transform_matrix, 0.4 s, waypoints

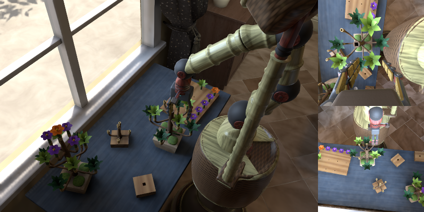R 300 63 365, 0 0 -100, -98 -19 0, 76. Base. Camera -83 839 1390, 36 -56 -75, -82 -56 3
matrix: 0.186 -0.983 0.000 0.300 -0.983 -0.186 0.001 0.063 -0.001 0.000 -1.000 0.365; gripper: 0.076
base: 0.000 0.000 0.000

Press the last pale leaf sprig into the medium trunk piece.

matrix: 0.161 -0.987 -0.008 0.315 -0.987 -0.161 0.002 -0.006 -0.003 0.008 -1.000 0.409; gripper: 0.080
